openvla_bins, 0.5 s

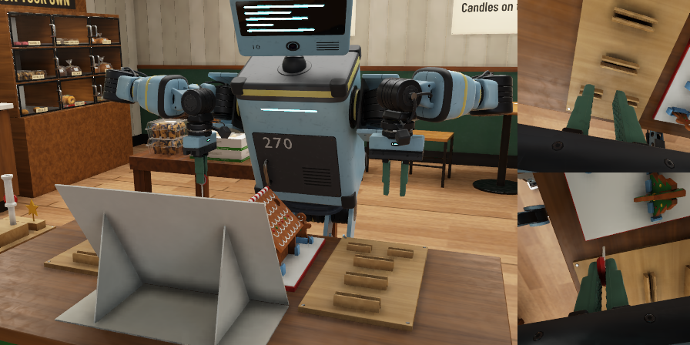R -156 16 1447, 2 98 22, -34 21 -92, 7. L 299 38 1166, 2 97 24, -94 -7 34, 24. Base. Camera 515, -1 -97 -24

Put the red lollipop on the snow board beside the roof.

210 147 100 129 127 129 0 128 128 128 128 128 128 55 128 128 128
